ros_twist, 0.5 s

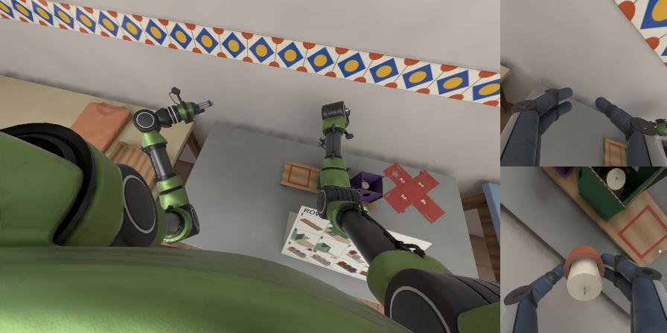R 687 -213 152, -6 -8 -100, -76 65 0, 48, tips 0 -33 145, 12 32 147, -12 32 147. L 582 345 337, 82 -20 -54, 13 -85 51, 33, tips 0 26 145, 12 -24 146, -12 -24 146. Base. Camera 95 18 908, 43 12 -90, 27 -96 0

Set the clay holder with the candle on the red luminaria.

right_twist: {linear: {x: 0.000, y: -0.004, z: 0.008}, angular: {x: -0.01, y: 0.01, z: 0.00}}
right_gripper: {position: 0.033}
right_thumb: {thumb_x: 0.000, thumb_y: 0.000, thumb_z: 0.000}
right_index: {index_x: 0.000, index_y: 0.000, index_z: 0.000}
right_middle: {middle_x: 0.000, middle_y: 0.000, middle_z: 0.000}
left_twist: {linear: {x: 0.000, y: 0.000, z: 0.000}, angular: {x: 0.00, y: 0.00, z: 0.00}}
left_gripper: {position: 0.033}
left_thumb: {thumb_x: 0.000, thumb_y: 0.000, thumb_z: 0.000}
left_index: {index_x: 0.000, index_y: 0.000, index_z: 0.000}
left_middle: {middle_x: 0.000, middle_y: 0.000, middle_z: 0.000}
cmd_vel: {linear: {x: 0.000, y: 0.000}, angular: {z: 0.000}}
